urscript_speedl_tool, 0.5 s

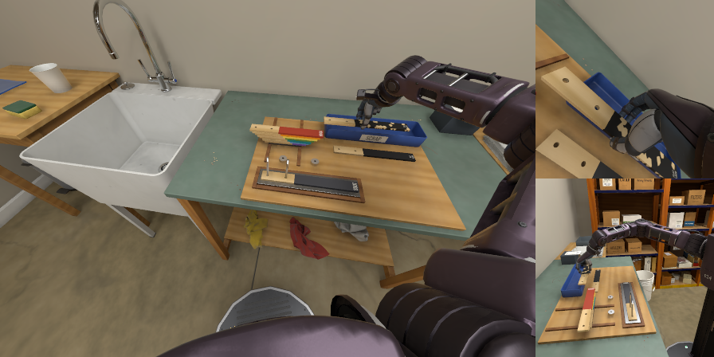R 313 350 515, 3 100 -3, 16 2 99, 29, tips 12 18 104, 20 59 105, 5 59 105, -9 35 47, -18 35 43. Base. Camera 1304, 0 79 62, 100 0 0

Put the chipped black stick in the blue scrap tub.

speedl(in_tool([-0.078, 0.097, 0.039, 0.00, 0.00, 0.00]), a=5)
rq_move(210)
set_thumb([0.000, 0.000, 0.000])
set_index([0.000, 0.000, 0.000])
set_middle([0.000, 0.000, 0.000])
set_ring([0.000, 0.000, 0.000])
set_little([0.000, 0.000, 0.000])
set_base([0.000, 0.000, 0.000])
